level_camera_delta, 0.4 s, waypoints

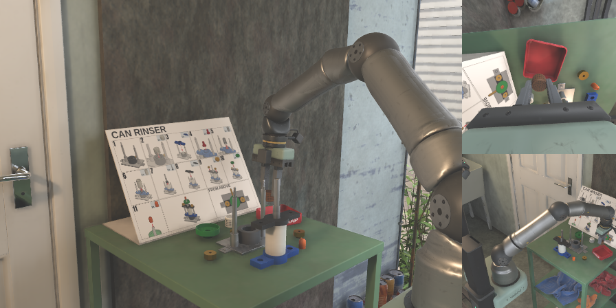R 107 360 1244, -8 99 -7, 68 0 -74, 29. Camera 450, 0 20 98, 100 -1 0

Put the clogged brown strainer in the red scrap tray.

R525519506500500500491
